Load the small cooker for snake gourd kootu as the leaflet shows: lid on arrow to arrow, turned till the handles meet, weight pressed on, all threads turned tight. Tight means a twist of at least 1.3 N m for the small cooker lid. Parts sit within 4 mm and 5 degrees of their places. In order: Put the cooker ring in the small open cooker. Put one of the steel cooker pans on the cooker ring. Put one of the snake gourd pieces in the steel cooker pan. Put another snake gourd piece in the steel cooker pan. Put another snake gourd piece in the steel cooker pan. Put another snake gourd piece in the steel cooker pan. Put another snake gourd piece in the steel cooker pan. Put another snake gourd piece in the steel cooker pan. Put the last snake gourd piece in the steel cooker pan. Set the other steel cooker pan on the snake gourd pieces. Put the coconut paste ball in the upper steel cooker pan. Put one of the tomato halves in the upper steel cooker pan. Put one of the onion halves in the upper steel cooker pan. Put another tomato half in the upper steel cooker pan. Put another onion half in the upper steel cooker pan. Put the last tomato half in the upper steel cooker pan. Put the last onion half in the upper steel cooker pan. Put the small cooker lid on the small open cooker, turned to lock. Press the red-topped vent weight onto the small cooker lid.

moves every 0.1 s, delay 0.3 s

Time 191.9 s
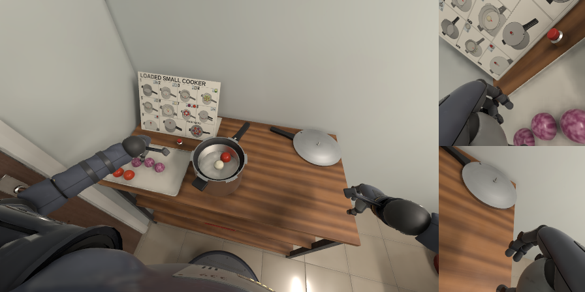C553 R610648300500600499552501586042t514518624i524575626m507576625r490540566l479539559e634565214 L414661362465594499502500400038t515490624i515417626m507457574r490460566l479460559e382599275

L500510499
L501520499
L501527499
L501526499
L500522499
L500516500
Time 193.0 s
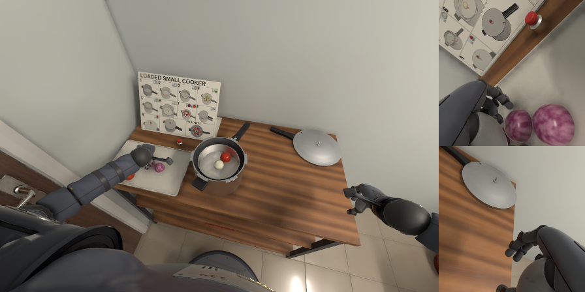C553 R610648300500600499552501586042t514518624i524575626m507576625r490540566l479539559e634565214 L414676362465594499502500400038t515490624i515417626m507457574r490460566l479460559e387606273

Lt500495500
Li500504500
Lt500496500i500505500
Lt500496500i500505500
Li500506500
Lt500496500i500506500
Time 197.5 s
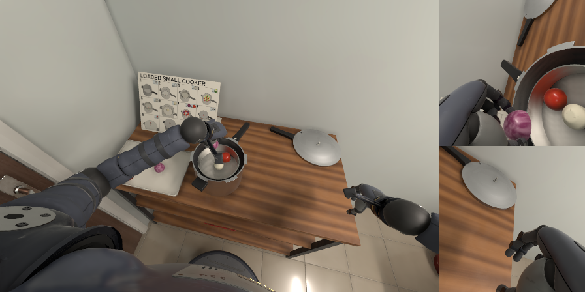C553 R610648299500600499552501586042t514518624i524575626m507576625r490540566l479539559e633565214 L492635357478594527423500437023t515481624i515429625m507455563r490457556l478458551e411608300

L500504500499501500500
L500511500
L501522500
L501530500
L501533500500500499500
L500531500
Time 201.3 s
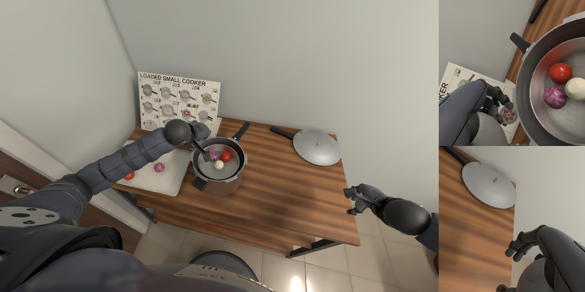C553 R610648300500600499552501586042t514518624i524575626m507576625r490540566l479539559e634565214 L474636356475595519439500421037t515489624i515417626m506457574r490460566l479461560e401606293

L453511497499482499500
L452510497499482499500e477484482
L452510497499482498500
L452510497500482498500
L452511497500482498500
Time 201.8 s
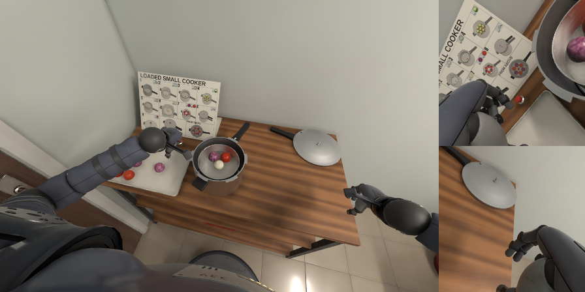C553 R610648300500600499552501586042t514518624i524575626m507576625r490540566l479539559e634565214 L449642354474596508469500405038t515490624i515417626m506457574r490460566l479461560e387601281

L452511497500482499500
L452510497500482499500
L451510497500482498500
L452510497500482498500
L452510496500482499500e491488489
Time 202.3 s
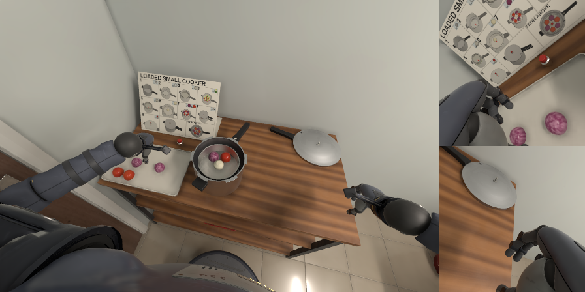C553 R610648300500600499552501586042t514518624i524575626m507576625r490540566l479539559e634565214 L423647352477597499502500400038t515490624i515417626m506457574r490460566l479461560e376592271

L453510496501482499500e493490490
L453510497501482499500e495493490
L456511497501483498500
L465513497500487499500
L476515497500491500500
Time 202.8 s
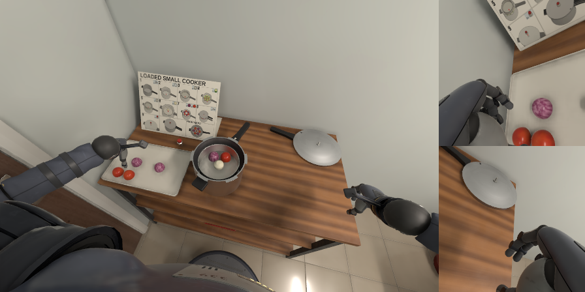C553 R610648299500600499552501586042t514518624i524575626m507576625r490540566l479539559e634565214 L397653350482598493535500406038t515490624i515417626m506457574r490460566l479461560e371585264

L488514499501495500500
L496511500
L500506500
hold
hold
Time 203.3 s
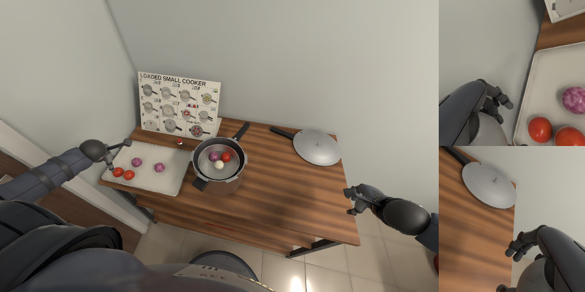C553 R610648300500600499552501586042t514518624i524575626m507576625r490540566l479539559e634565214 L381660349486599490554500416038t515490624i515417626m506457574r490460566l479461560e371587261

hold
L500504500
L500510500
L500519499
L500525498
L500525499
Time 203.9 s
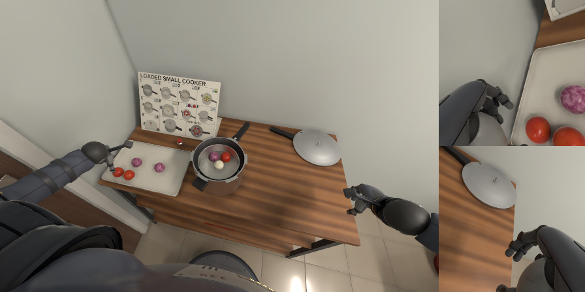C553 R610648300500600499552501586042t514518624i524575626m507576625r490540566l479539559e634565214 L380662349486599491554500416038t515490624i515417626m506457574r490460566l479461560e372589261

L500521500
L500515500
L500509500
L500505500
hold
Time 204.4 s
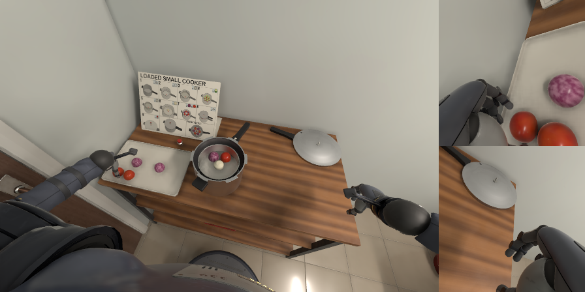C553 R610648300500600499552501586042t514518624i524575626m507576625r490540566l479539559e634565214 L380675349486599490554500416038t515490624i515417626m506457574r490460566l479461560e377597261

hold
Lt500496500i500504500
Lt500495500
Li500504500
Lt500496500i500505500
Lt500496500i500505500
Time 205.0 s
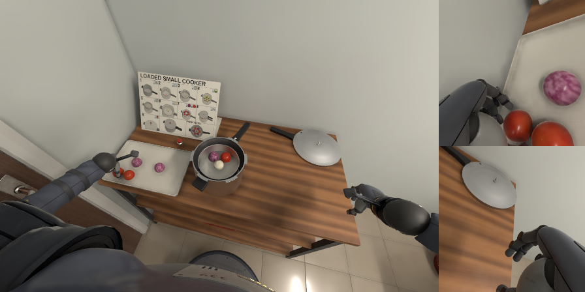C553 R610648300500600499552501586042t514518624i524575626m507576625r490540566l479539559e634565214 L380676349486599491554500416035t515488625i515418626m506457574r490460566l479461560e377598261

Li500505500
Lt500496500i500506500
Lt500496500i500506500
Lt500496500i500506500
Lt500497499i500505499
Lt500493499i501508498m500500498r500500498l500499498
Lt501488498i502512497m500500497r500500497l501500497
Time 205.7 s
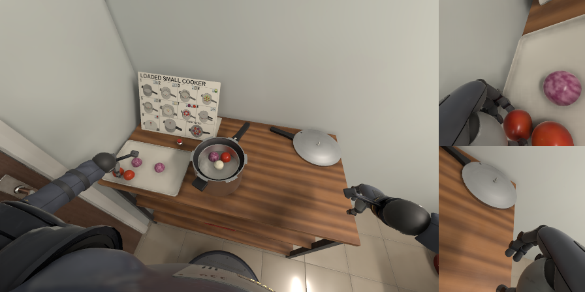C553 R610648300500600499552501586042t514518624i524575626m507576625r490540566l479539559e634565214 L380676349486599491554500416025t515482625i515426626m506457574r490460566l479461560e377598261

Lm500500497l501500497
Lt501487498i501511498m500500497r500500497l501499497
Lm500500497r500500497l501500497
L500500500m500500497l500500498
Lt501489498i501511498m500500497r500500497l500500498
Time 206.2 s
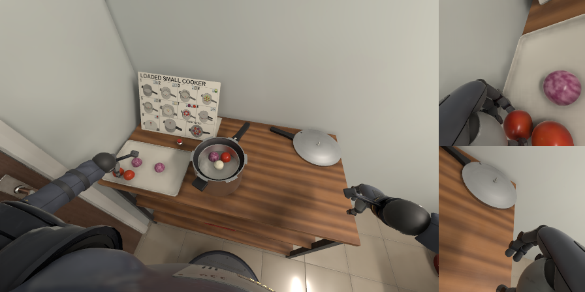C553 R610648300500600499552501586042t514518624i524575626m507576625r490540566l479539559e634565214 L380676349486599491554500416023t515480624i516428625m506457571r490460563l479461557e377598261

hold
Lm500500497r500499497l500499498
L500499500
L500494500
L501486500m500499498r499499499l500499499e493490502
L503474500
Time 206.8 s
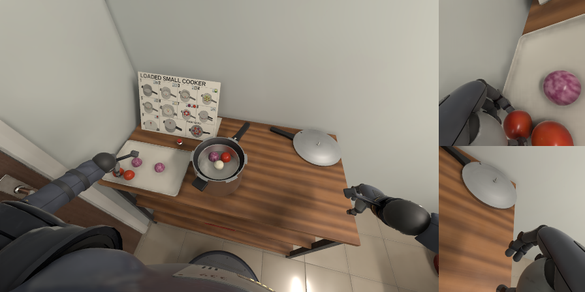C553 R610648300500600499552501586042t514518624i524575626m507576625r490540566l479539559e634565214 L380676349486599491554500416022t515479624i515428625m506457566r491460558l479460553e377598261

L508464500
L522464500499503500500m500499499r500499499l500499499
L536469499499505500500
L546477499500507500500
L550483499500507500500e507508511
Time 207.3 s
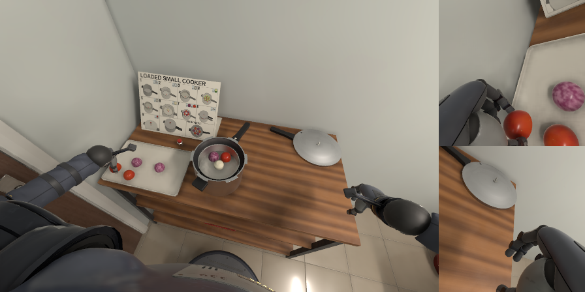C553 R610648300500600499552501586042t514518624i524575626m507576625r490540566l479539559e634565214 L383664349485599491554500416022t515479624i515428625m506456563r490459557l478459552e374592261

L551485500500507500500
L551485500500507500500
L551485499499507500500
L551485499500507500500
L551485499500508499500
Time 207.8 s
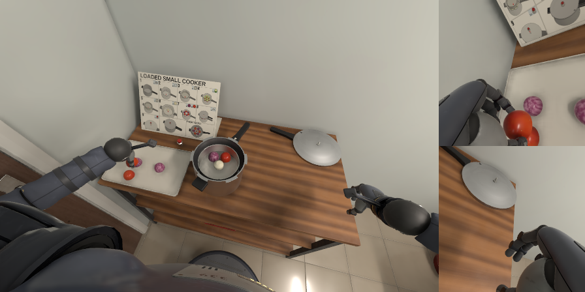C553 R610648300500600499552501586042t514518624i524575626m507576625r490540566l479539559e634565214 L411652348484598493542500409022t515479624i515428625m506455563r490458556l478458551e377596267

L551485499500507499500
L551485499500507500500
L551485499500507500500e530517525
L551485499500507500500
L551484499499507500500
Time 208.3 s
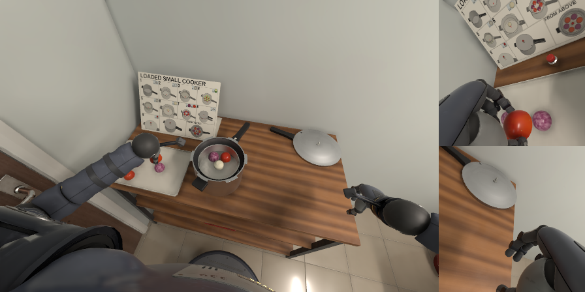C553 R610648300500600499552501586042t514518624i524575626m507576625r490540566l479539559e634565214 L439644347483598495529500404022t515479624i515428625m506455563r490458556l478458551e391607277

L551484499499508499500
L550485499500508499500
L549486499500507500500
L546487499500506500500
L537494499500505500500
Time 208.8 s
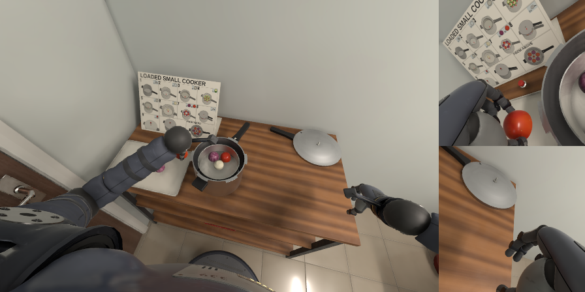C553 R610648299500600499552501586042t514518624i524575626m507576625r490540566l479539559e634565214 L463636347483598497517500401022t515479624i515428625m506455563r490458556l478458551e406613287

L527502499500504499500e518501508
L514508499
L504508500
L500506500
hold
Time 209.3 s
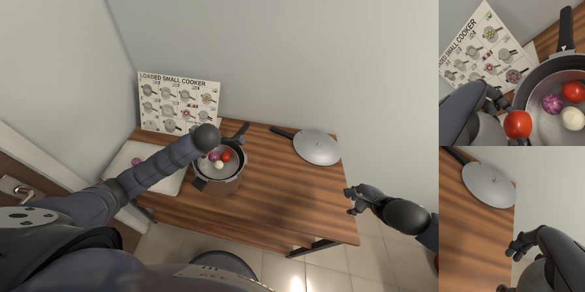C553 R610648300500600499552501586042t514518624i524575626m507576625r490540566l479539559e633565214 L483633346483598499507500400022t515479624i515428625m506455563r490458556l478458551e423616296

hold
hold
L499505500
L499511500
L499522500500500501500
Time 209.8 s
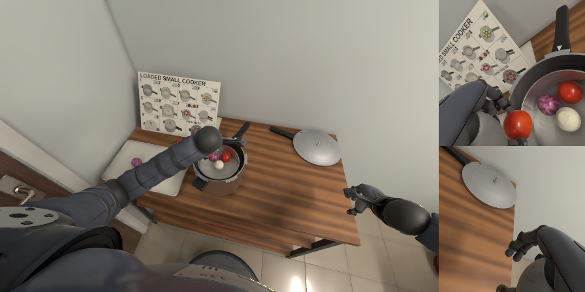C553 R610648300500600499552501586042t514518624i524575626m507576625r490540566l479539559e633565214 L484635346483599498507500400022t515479624i515428625m506455563r490458556l478458551e424617295

L499530500
L499533500
L500532500
L500526500
L500519499
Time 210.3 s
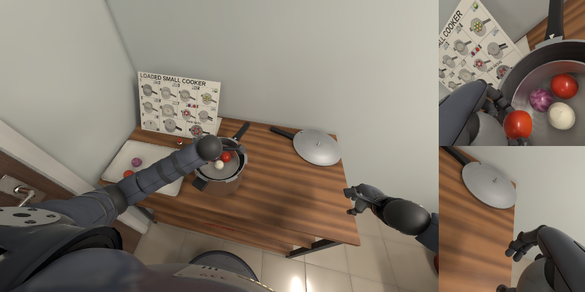C553 R610648299500600499552501586042t514518624i524575626m507576625r490540566l479539559e634565214 L484646346482598498507500400022t515479624i515428625m506455563r490458556l478458551e422618292

L500512500
L500509500t500492499i501508499r500499500
Lt500497500i500503500
Lt500501500i500499500r500501500
L500500500t500502500i500498500r500501500
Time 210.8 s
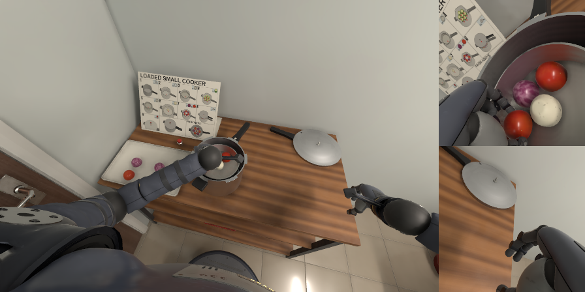C553 R610648300500600499552501586042t514518624i524575626m507576625r490540566l479539559e634565214 L484657347482598498507500400022t515479624i515428625m506455563r490458556l478458551e422621288

Lt500503500i500497500
Lt500504500i500496500
hold
hold
hold
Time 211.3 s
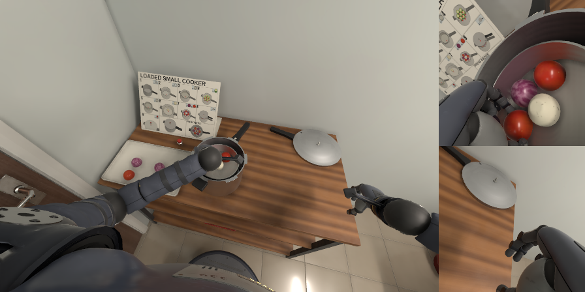C553 R610648300500600499552501586042t514518624i524575626m507576625r490540566l479539559e634565214 L484658346482598498507500400027t515482625i515425626m506455563r490458556l478458551e422621287

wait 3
L500494500e498497504
L500486500
L500473500m500501505r500501504l500501501
L498462500t500503500i500497500m500501506r500501503l501502505
L491455501501499499500t500505500i500494500m500500506r500501507l500502504
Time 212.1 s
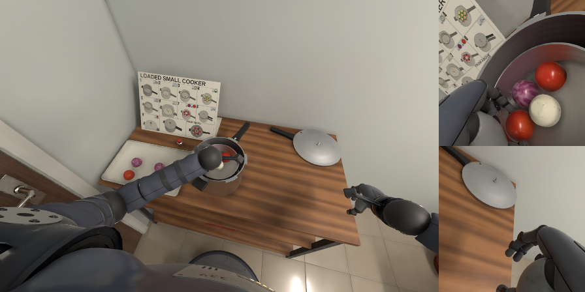C553 R610648300500600499552501586042t514518624i524575626m507576625r490540566l479539559e634565214 L484656347482598499507500400031t515485625i515423626m506455563r490458556l478458551e421620288

L481457503500497497500m500500506l501501506
L465475506500494494500m500501505r500500503l500501504e473491498
L453496508501492492500m500501504r500500502l501501504e458491484
L446509508502491491500r500500502l500500502
L446512508502491491500m500500501
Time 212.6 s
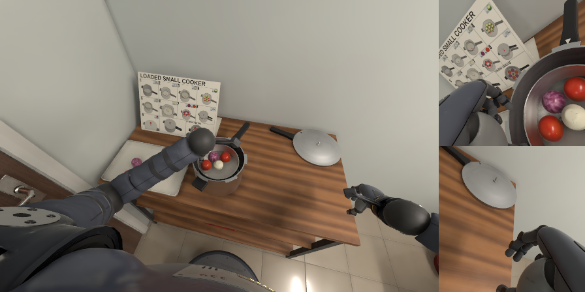C553 R610648300500600499552501586042t514518624i524575626m507576625r490540566l479539559e633565214 L478636348486599499510500401037t515489625i515417626m506456571r490460563l479460557e419617293

L447514508502491492500r500500502
L448514508502492492500
L448515508503492492500
L447514508503491492500e468480470
L447514508504491492500e473480472
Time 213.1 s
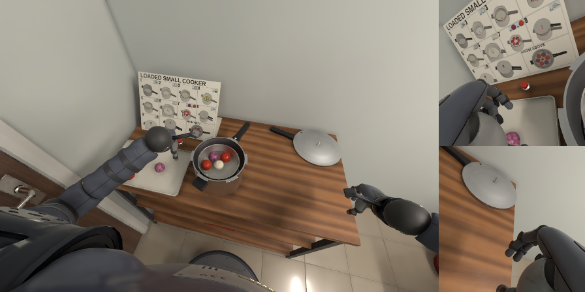C553 R610648300500600499552501586042t514518624i524575626m507576625r490540566l479539559e634565214 L448642353504600501528500404038t515490625i515417626m506457574r490460566l479461560e393609276

L447514508504491492500
L448515507504491492500
L449514507504491492500
L450514507504492492500
L452514507504492493500
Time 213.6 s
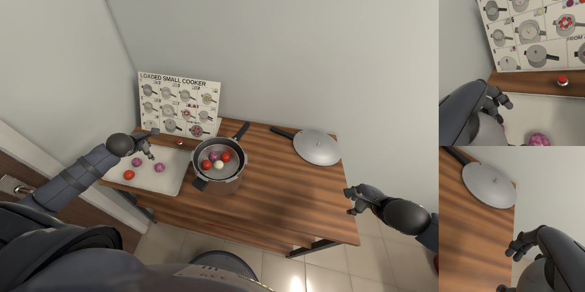C553 R610648300500600499552501586042t514518624i524575626m507576625r490540566l479539559e634565214 L423649357517598508542500409038t515490625i515417626m506457574r490460566l479461560e381601264

L462516505504493495500e498499491
L475518503503495497500
L488515502
L496511501
L500506500
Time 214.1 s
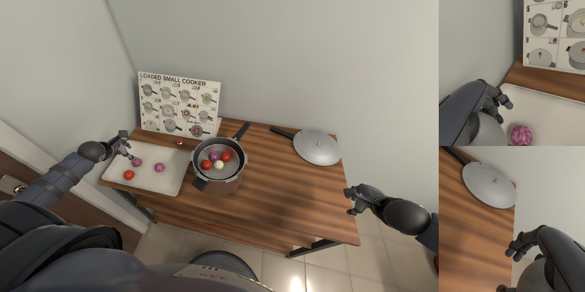C553 R610648299500600499552501586042t514518624i524575626m507576625r490540566l479539559e634565214 L400657361528594518554500416038t515490625i515417626m506457574r490460566l479461560e377598255

hold
hold
hold
L500505500
L500511500
L500520500500500499500
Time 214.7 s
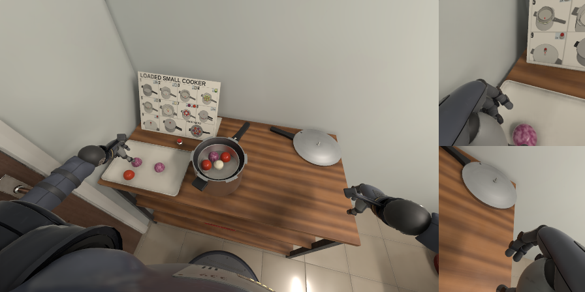C553 R610648300500600499552501586042t514518624i524575626m507576625r490540566l479539559e634565214 L397661361528594519555500416038t515490625i515417626m506457574r490460566l479461560e378599255

L500526500
L500526500
L500522500
L500516500
L500510499
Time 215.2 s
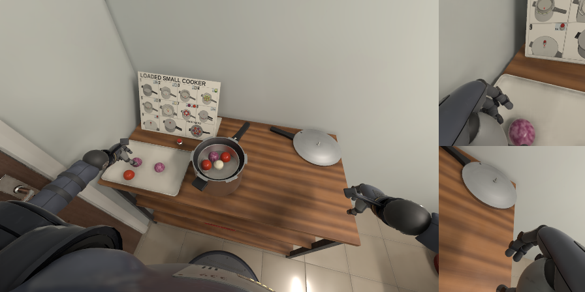C553 R610648300500600499552501586042t514518624i524575626m507576625r490540566l479539559e634565214 L398669361529594519555500416038t515490625i515417626m506457574r490460566l479461560e381603255

hold
L500501500
Lt500496500i500504500
Li500505500
hold
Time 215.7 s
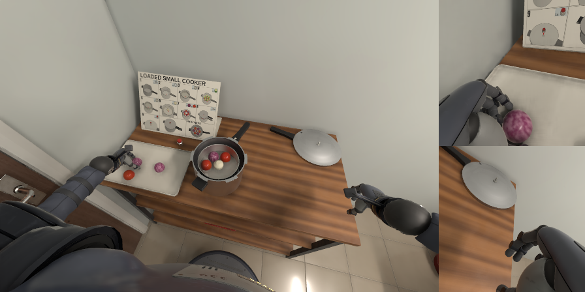C553 R610648300500600499552501586042t514518624i524575626m507576625r490540566l479539559e634565214 L398676361529594519555500416038t515490625i515417626m506457574r490460566l479461560e384607256

Lt499496500i500505500
Li500505500
Lt499496500i500505500
Lt500496500i500506500
Lt500495500i500506500
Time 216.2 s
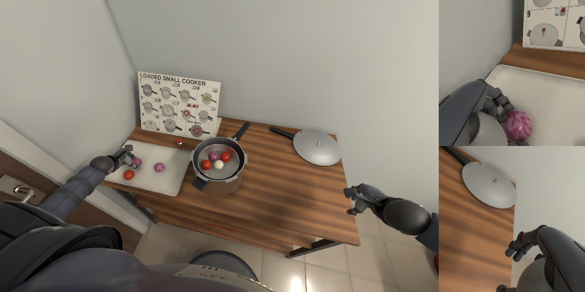C553 R610648300500600499552501586042t514518624i524575626m507576625r490540566l479539559e634565214 L398676361529594519555500416031t515486625i515423626m506457574r490460566l479461560e384607256

Lt500495500i500506500
Lt500497499i500503499
Lt500493499i501507498m500500499r500500498l500500499
Lt500489498i501511497m500500497r500500497l501500497
Lt500488498i501511498
Lt500487498i501511498m500500497r500500497
Lm500500497r500500497l500500498
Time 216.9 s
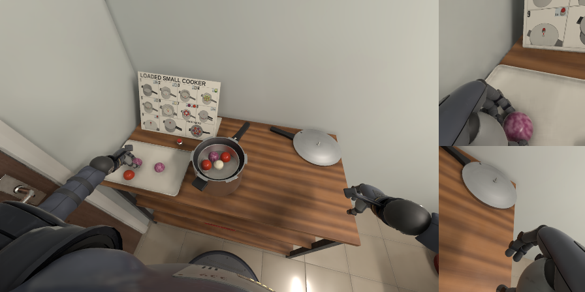C553 R610648300500600499552501586042t514518624i524575626m507576625r490540566l479539559e634565214 L398676361529594519555500416025t515483624i515429625m506457573r490460565l479461559e384607256

Lm500500497l500500498
Lt500492499i501508499m500500497r500500497l500500498
Lt500495499i500504499m500500497r500500497l500499498
Lm500499498r499499498
L500499500
L500493500i501505499r499498500
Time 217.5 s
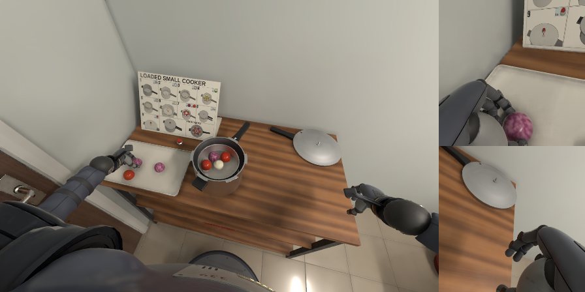C553 R610648300500600499552501586042t514518624i524575626m507576625r490540566l479539559e634565214 L398676361529594519555500416024t515482624i515430625m506457568r491460561l479460555e384607256

L499485500
L499471500
L501459500e483479498
L505451499500501500500
L511448498500502500500i501506499m500500501
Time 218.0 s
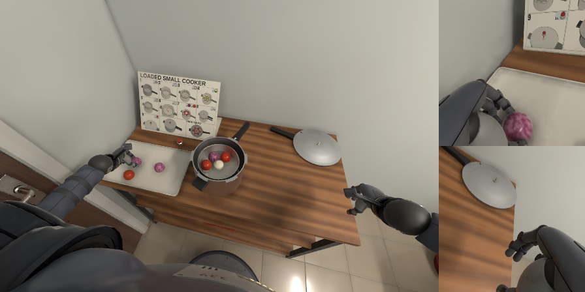C553 R610648299500600499552501586042t514518624i524575626m507576625r490540566l479539559e634565214 L397673361529594519555500416025t515482624i515429625m506456566r490458559l478459554e383605255

L520450497500504500500t501493500i501507499
L530455496500506500500t501491499i501509498m500500499r500500499l500500499
L540465495499508500500t501490499m500500498r500499498l500499498e493488509
L547475495499509499500t501489498i501511498m500500497e497493514
L552486494500510499500t500488498i501511498r500499498e502501515
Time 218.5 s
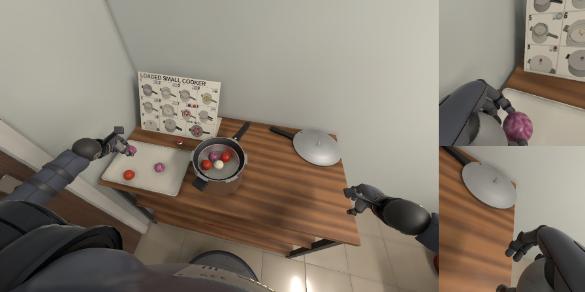C553 R610648300500600499552501586042t514518624i524575626m507576625r490540566l479539559e634565214 L404646360529594518551501414025t515482624i515429625m506456567r490458559l478459554e374593255

L554493493500511500500m500499498
L555497492500511500500t501488498l500500499
L555498492500511499500
L555499493500511499500
L555499493500511500500
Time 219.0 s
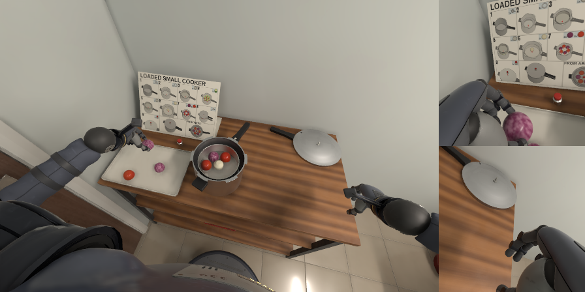C553 R610648299500600499552501586042t514518624i524575626m507576625r490540566l479539559e634565214 L427636357531594513537500407024t515482624i515430625m506455563r490457557l478458552e374593261

L555499493500511500500t501491499i502510498
L555499493500511500500t500492499i501509498
L555499492500511499500t500496499i501505499m500501501l501500501
L555499492500511499500m500501502r500500502l501500502
L555500493500511500500t500495499m500501503r500501502l501501502
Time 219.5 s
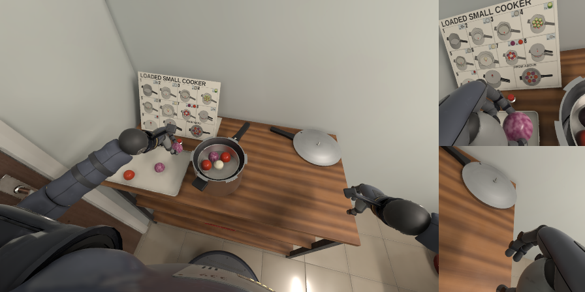C553 R610648299500600499552501586042t514518624i524575626m507576625r490540566l479539559e634565214 L460636352533594505516500401024t515482624i515430625m506455563r490457556l478459551e389607274

L554499493500511500500r500501502e535514521
L553499493500511499500m500500502l500501501e534511520
L551499493500510499500r500500501e535510518
L544500493500509500500
L535499495500507500500
